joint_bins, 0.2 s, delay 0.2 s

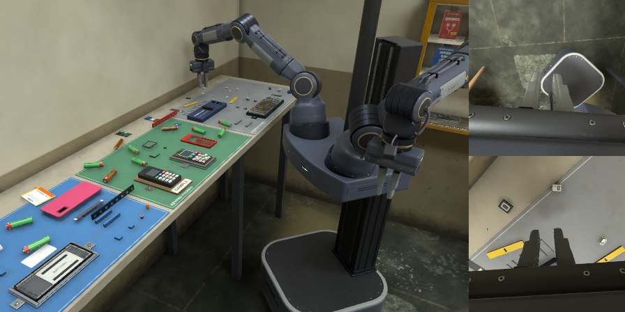R joints 38 43 -40 53 19 74 13, 356 -692 920, 0 1 -100, -99 -17 0, 19. L joints -26 -30 -52 112 -42 80 16, 200 472 1024, 0 0 -100, 58 -82 0, 15. Torso joints 498. Base. Camera 772 1070 1535, -27 -83 -49, -95 31 1

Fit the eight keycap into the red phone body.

137 138 130 115 132 129 134 44 128 128 128 128 128 128 128 35 128 128 128 128
